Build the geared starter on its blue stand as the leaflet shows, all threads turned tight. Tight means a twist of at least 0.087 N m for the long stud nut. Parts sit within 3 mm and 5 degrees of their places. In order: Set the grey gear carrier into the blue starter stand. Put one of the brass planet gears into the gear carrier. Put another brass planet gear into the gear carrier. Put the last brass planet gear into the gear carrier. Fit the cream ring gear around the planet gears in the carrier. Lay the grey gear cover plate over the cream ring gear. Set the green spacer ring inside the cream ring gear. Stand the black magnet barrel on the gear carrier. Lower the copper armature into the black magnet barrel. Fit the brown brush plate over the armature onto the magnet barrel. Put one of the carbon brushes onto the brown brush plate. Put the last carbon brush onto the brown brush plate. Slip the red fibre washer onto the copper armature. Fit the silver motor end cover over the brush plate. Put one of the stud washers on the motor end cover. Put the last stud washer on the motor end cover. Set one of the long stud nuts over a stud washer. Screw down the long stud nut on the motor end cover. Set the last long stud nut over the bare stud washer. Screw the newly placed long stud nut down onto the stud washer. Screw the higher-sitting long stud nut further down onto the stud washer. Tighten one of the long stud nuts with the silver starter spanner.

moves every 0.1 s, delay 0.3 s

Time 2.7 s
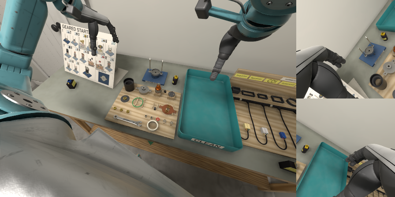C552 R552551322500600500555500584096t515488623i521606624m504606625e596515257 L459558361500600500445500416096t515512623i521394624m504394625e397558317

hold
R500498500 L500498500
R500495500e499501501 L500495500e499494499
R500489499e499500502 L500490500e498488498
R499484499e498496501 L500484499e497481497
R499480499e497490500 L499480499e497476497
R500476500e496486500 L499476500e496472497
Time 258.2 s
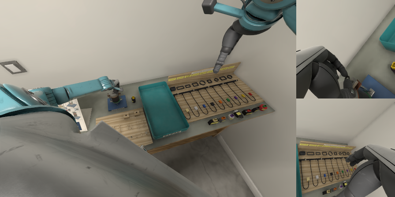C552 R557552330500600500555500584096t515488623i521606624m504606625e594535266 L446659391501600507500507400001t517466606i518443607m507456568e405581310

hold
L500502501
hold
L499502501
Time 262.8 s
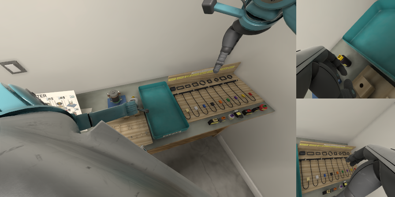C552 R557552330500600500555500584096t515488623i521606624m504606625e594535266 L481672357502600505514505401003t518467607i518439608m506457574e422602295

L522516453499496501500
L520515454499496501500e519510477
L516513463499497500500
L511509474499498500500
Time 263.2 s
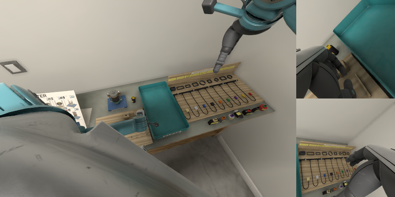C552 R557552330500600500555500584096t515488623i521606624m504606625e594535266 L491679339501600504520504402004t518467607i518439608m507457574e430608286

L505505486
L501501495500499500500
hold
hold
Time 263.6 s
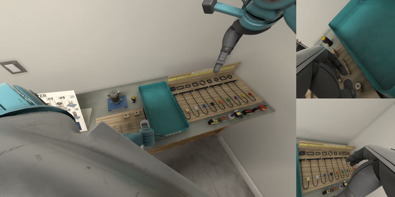C552 R557552330500600500555500584096t515488623i521606624m504606625e594535266 L497683324500600503524503403004t518467607i518439608m507457574e437611277

hold
L500508500
L500516500
L500520500
L500518501
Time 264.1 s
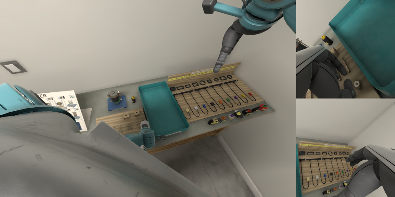C552 R557552330500600500555500584096t515488623i521606624m504606625e594535266 L497683324500600503524503403004t518467607i518439608m507457574e437612276

L501514500
L500509500
L500505500
hold
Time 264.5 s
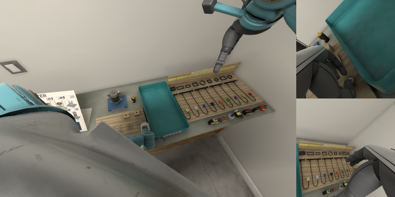C552 R557552330500600500555500584096t515488623i521606624m504606625e594535266 L497691324500600503524503403004t518467607i518439608m507457574e440612276

hold
Lt500498500i500502500
Lt500495500i500505500
hold
Lt500501500i500501500
L499501500t501499498i501502498m500500499
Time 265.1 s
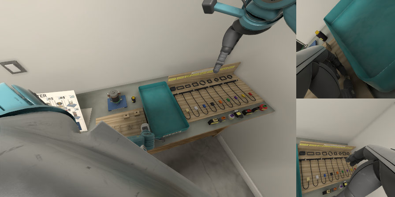C552 R557552330500600500555500584096t515488623i521606624m504606625e594535266 L498693324500600503524503403003t518466606i518439608m507457574e442612276

Lt501498498i501503498m500500497
hold
Lt500497499i500503499m500500497
Lm500500497
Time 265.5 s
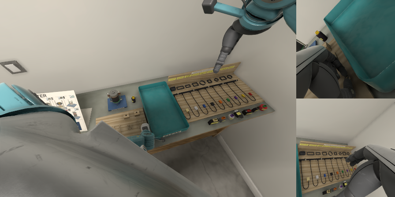C552 R557552330500600500555500584096t515488623i521606624m504606625e594535266 L498693324500600503524503403001t518466606i518441608m507457574e442612276

Lt500496499m500500497
Lm500500497
hold
L500497500m500500497
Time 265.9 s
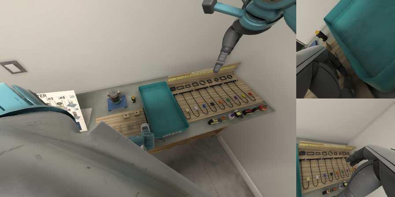C552 R557552330500600500555500584096t515488623i521606624m504606625e594535266 L497693324500600503524503403001t518466606i518441608m507457570e442612276

L500492500
L495485504t500497498m500499498
L486478512t500498499i500502499m500499500
L476475521m500499501
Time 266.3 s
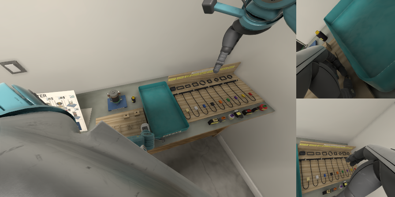C552 R557552330500600500555500584096t515488623i521606624m504606625e594535266 L497693324500600503524503403001t518465606i518441608m507457567e441612276

L467477529m500500502
L463480533e467487518
L462481535e467484520
L461481534e469483519
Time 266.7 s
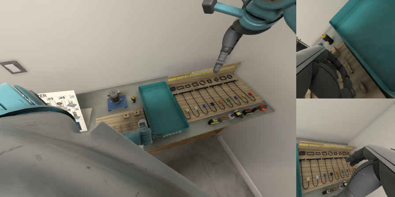C552 R557552330500600500555500584096t515488623i521606624m504606625e593535266 L492684329500600503524503403002t518465606i518441608m507456566e434611278

L460481534500499500500e470481517
L461481535e472480517
L461481535e474478517
L461481534e475477517
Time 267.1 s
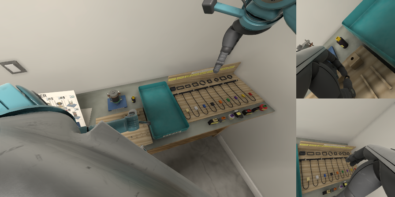C552 R557552330500600500555500584096t515488623i521606624m504606625e594535266 L476676342500600503524503403001t518465606i518441608m507456567e420604285

L461480534e476475517
L461480534e479474517
L461481534500499500500e481474516
L461481534
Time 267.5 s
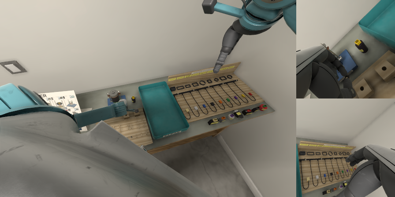C552 R557552330500600500555500584096t515488623i521606624m504606625e594535266 L460668357500600503525502403001t518465606i518441608m507456567e409595292

L461481535
L461482535
L461484534
L469494527
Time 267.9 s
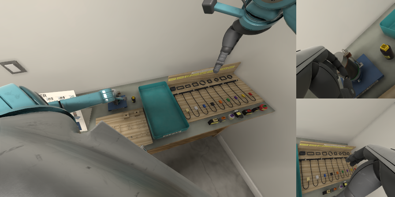C552 R557552330500600500555500584096t515488623i521606624m504606625e594535266 L444660371500600502526502403001t518465606i518441608m507456567e400584299

L483509515
L494517504
hold
L500503500
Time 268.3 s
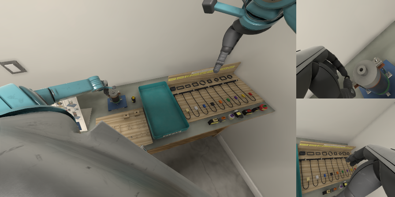C552 R557552330500600500555500584096t515488623i521606624m504606625e594535266 L428654385501600503526502403001t518465606i518441608m507456567e397576304

hold
hold
L501501500
L501503499
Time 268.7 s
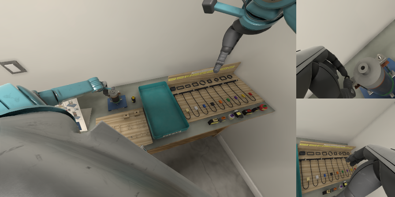C552 R557552330500600500555500584096t515488623i521606624m504606625e594535266 L427658386500600503526502403001t517465606i518441608m507456567e399579304

L501504499
hold
L500502500
L499502501
L499502501
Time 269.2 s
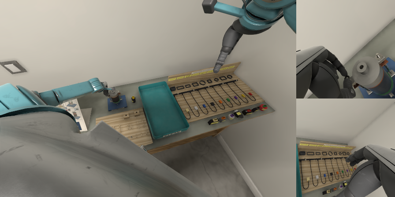C552 R557552330500600500555500584096t515488623i521606624m504606625e594535266 L427659386500600503526502403001t517465606i518441608m507456567e399580304

hold
L500501500
L500502500m500500501
hold
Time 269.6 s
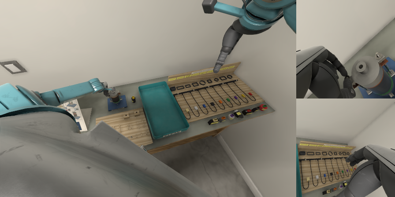C552 R557552330500600500555500584096t515488623i521606624m504606625e594535266 L427660386500600503526502403001t517465606i518441608m507456567e400580304

L500502500
L501503500
L501504500
L500503500
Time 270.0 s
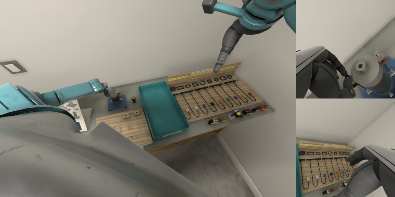C552 R557552330500600500555500584096t515488623i521606624m504606625e594535266 L427661386500600503526502403001t517465606i518442608m507456568e400580304

Li500502499
L500501500
hold
hold
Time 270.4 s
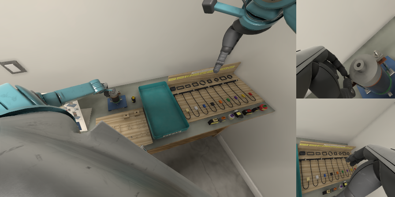C552 R557552330500600500555500584096t515488623i521606624m504606625e594535266 L427662386500600503526502403001t517465606i518442608m507456568e401581304

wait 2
Lt500499500i500501500
L500499500t500501500i500499500
hold
Lt500503501i500497500
Lt500503500i499496500m500500502
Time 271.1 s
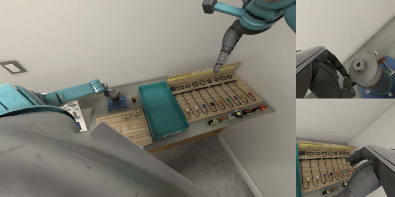C552 R557552330500600500555500584096t515488623i521606624m504606625e594535266 L427662386500600503526502403001t517465606i518442608m507456568e401582304

Lt500503500m500500504
Lm500500505
Li500499500m500500502
L500499500m500500502
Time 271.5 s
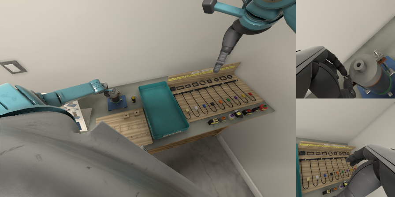C552 R557552330500600500555500584096t515488623i521606624m504606625e594535266 L427662386500600503526502403004t517467607i518439608m507456568e401581304

L500496500m500500502
L500492500
L500488500e493488503
L500486500e492486503
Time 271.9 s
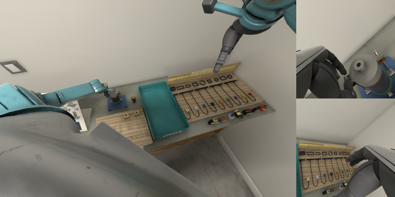C552 R557552330500600500555500584096t515488623i521606624m504606625e594535266 L427662386500600503526502403007t517469606i518437608m507456572e401581304

L500490500e495491502
Le498498500
hold
hold
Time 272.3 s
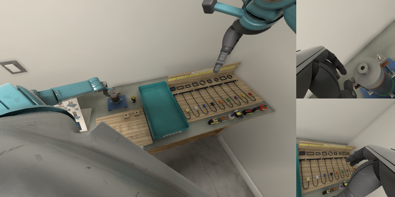C552 R557552330500600500555500584096t515488623i521606624m504606625e594535266 L427658386500600503526503403007t517469606i518437608m507456574e398578305

hold
Lt500501501i499499502
Lt501508509i498491511
Lt501520517i497475517
Lt501535516i497466513
Lt498533509i500471505
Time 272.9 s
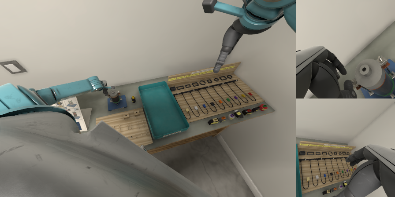C552 R557551330500600500555500584096t515488623i521606624m504606625e594535266 L427656386500600503526502403007t517469607i518436608m507456574e398577305

Lt498523501
Lt497512498i501491499
hold
hold
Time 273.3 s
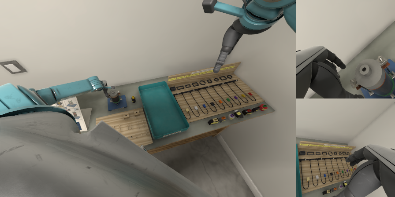C552 R557551330500600500555500584096t515488623i521606624m504606625e594535266 L427656386500600503526502403056t518500625i514403625m507456574e398577305

hold
L500488500t500490501i500504501
L501479497t500488501i500510501
L506481487500497500500t500487501i500513501
